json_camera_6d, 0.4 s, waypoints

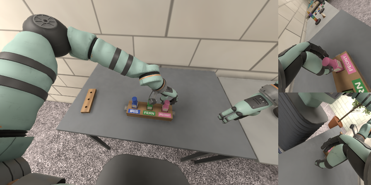R 329 96 368, 1 62 79, -99 10 -6, 34, tips 12 16 105, 20 62 105, 5 63 105. L 137 50 497, 2 62 79, -99 10 -5, 27, tips 12 -20 104, 20 -59 105, 5 -59 105. Base. Head 8 45. Camera 525, -2 -62 -78
{"right": {"position": [0.329, 0.096, 0.368], "rotation": [0.114, 0.780, -0.615, -0.993, 0.096, -0.063], "gripper": 0.034, "thumb": [0.012, 0.016, 0.105], "index": [0.020, 0.062, 0.105], "middle": [0.005, 0.063, 0.105]}, "left": {"position": [0.137, 0.050, 0.497], "rotation": [0.110, 0.781, -0.615, -0.994, 0.098, -0.053], "gripper": 0.027, "thumb": [0.012, -0.020, 0.104], "index": [0.020, -0.059, 0.105], "middle": [0.005, -0.059, 0.105]}, "base": [0.000, 0.000, 0.000], "head": [0.138, 0.787]}

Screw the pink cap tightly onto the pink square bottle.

{"right": {"position": [0.329, 0.096, 0.368], "rotation": [0.114, 0.780, -0.615, -0.993, 0.096, -0.062], "gripper": 0.034, "thumb": [0.012, 0.016, 0.105], "index": [0.020, 0.062, 0.105], "middle": [0.005, 0.062, 0.105]}, "left": {"position": [0.136, 0.050, 0.498], "rotation": [0.339, 0.737, -0.584, -0.941, 0.271, -0.205], "gripper": 0.032, "thumb": [0.012, -0.016, 0.104], "index": [0.020, -0.061, 0.105], "middle": [0.006, -0.061, 0.105]}, "base": [0.000, 0.000, 0.000], "head": [0.138, 0.786]}
